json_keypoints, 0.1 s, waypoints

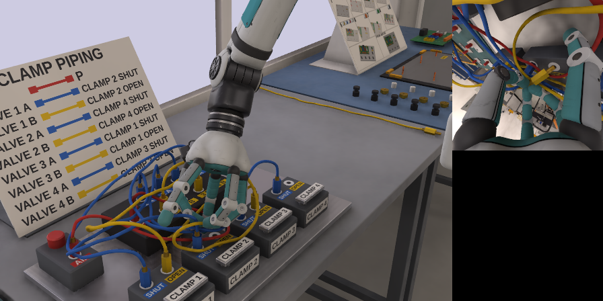R 450 357 93, -21 58 -79, -94 -34 0, 2, tips 0 -9 134, 89 -29 145, 5 7 133, -6 7 133, -89 -29 145. Base. Camera -2 843 558, 57 -69 -45, -77 -64 -1
{"arm": {"points": [475.2, 287.6, 188.1, 460.3, 360.4, 93.2, 439.9, 353.0, 93.3], "thumb": [0.0, -8.9, 134.1], "index": [88.7, -29.2, 144.7], "middle": [5.0, 7.1, 132.6], "ring": [-6.0, 6.8, 133.4], "little": [-89.2, -29.2, 145.5]}, "base": [0.0, 0.0, 0.000]}

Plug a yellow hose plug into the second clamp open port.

{"arm": {"points": [468.5, 291.0, 181.5, 452.4, 363.5, 86.7, 433.7, 356.4, 86.6], "thumb": [0.0, 3.5, 123.3], "index": [88.8, -29.3, 144.6], "middle": [-1.0, -1.4, 124.8], "ring": [2.0, -2.2, 124.5], "little": [-89.1, -29.3, 145.5]}, "base": [-0.4, 0.7, 0.000]}
